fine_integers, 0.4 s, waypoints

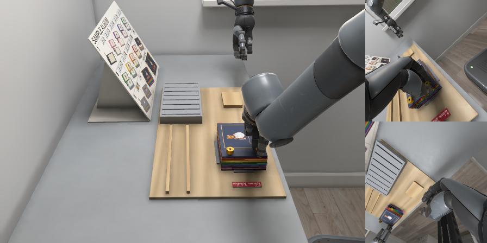R 489 -330 150, -9 96 -26, 2 -26 -97, 15, tips 17 31 124, 25 63 125, 6 62 125, -13 40 66. L 452 99 72, 0 0 -100, 3 100 0, 9, tips 17 -33 124, 25 -59 125, 6 -58 124, -13 -42 57. Base. Camera 551 816 582, 10 -84 -53, -99 -11 -1
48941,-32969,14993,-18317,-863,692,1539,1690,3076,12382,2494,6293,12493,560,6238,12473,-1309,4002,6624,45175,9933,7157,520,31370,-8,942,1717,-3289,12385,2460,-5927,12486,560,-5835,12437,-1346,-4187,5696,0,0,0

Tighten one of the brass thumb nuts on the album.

48944,-32960,15003,-18314,-863,695,1574,1698,3071,12384,2521,6318,12494,560,6209,12469,-1327,3985,6652,45236,9875,7119,12527,28813,37,0,1794,-4379,12084,2464,-5470,12318,560,-5441,12284,-1326,-4120,5744,0,3,-3
